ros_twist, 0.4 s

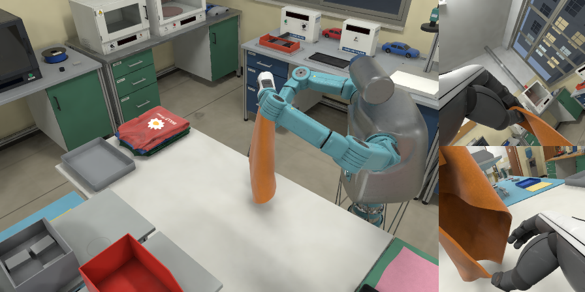R 528 52 147, -30 81 -50, 94 34 0, 55, tips 15 12 124, 21 82 125, 4 82 125. L 534 157 567, 20 -74 -64, -16 62 -77, 0, tips 14 -37 125, 21 -48 125, 4 -47 125. Base. Camera 490 1357 1204, 14 -79 -60, -99 -15 -4

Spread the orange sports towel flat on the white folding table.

right_twist: {linear: {x: -0.008, y: 0.008, z: -0.003}, angular: {x: 0.00, y: 0.00, z: 0.00}}
right_gripper: {position: 0.052}
right_thumb: {thumb_x: 0.000, thumb_y: 0.009, thumb_z: 0.001}
right_index: {index_x: 0.000, index_y: -0.007, index_z: 0.000}
right_middle: {middle_x: 0.000, middle_y: -0.007, middle_z: 0.000}
left_twist: {linear: {x: 0.000, y: 0.000, z: 0.000}, angular: {x: 0.00, y: 0.00, z: 0.00}}
left_gripper: {position: 0.000}
left_thumb: {thumb_x: 0.000, thumb_y: 0.000, thumb_z: 0.000}
left_index: {index_x: 0.000, index_y: 0.000, index_z: 0.000}
left_middle: {middle_x: 0.000, middle_y: 0.000, middle_z: 0.000}
cmd_vel: {linear: {x: 0.000, y: 0.000}, angular: {z: 0.000}}
